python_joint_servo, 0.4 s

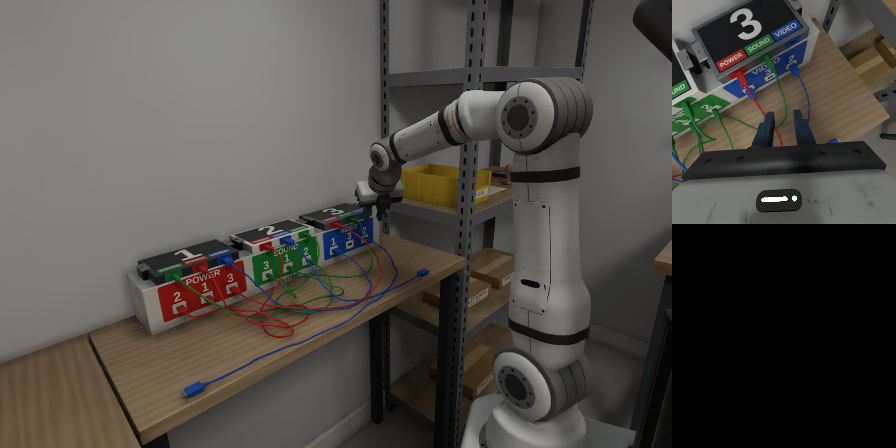R joints 35 2 108 -14 37 22, 479 -330 163, 37 -43 -82, -74 -67 2, 27. Torso joints 309. Camera 94 611 481, 44 -84 -31, -89 -45 -5
arm.servo_j([0.607, 0.028, 1.890, -0.240, 0.651, 0.377])
arm.gripper.move(0.027)
torso.move(0.309)

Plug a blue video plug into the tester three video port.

arm.servo_j([0.599, -0.022, 1.954, -0.551, 0.789, 0.966])
